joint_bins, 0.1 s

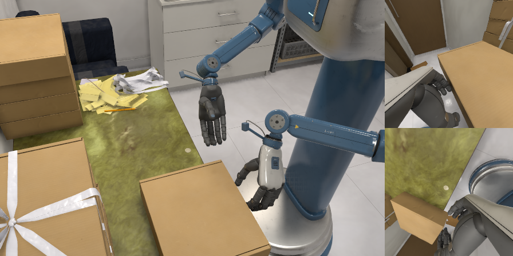R joints -20 28 -19 111 71 -53 107, 414 -49 138, 22 97 4, 0 4 -100, 109, tips 21 1 177, 30 132 178, 5 132 178, -18 133 173, -39 134 152. L joints -22 22 -37 118 -33 -90 139, 385 204 53, 41 -17 -89, -7 -99 16, 65, tips 21 -23 176, 30 -109 178, 5 -110 178, -18 -110 173, -39 -113 155. Torso joints 610. Camera 822 816 1019, -27 -69 -68, -94 33 3

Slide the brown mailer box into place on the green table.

127 131 131 132 130 126 130 205 128 128 128 128 128 128 128 128 128 128 128 128 128 128 128 132 127 129 126 130 127 126 123 128 128 128 128 128 128 128 128 128 128 128 128 128 128 128 128
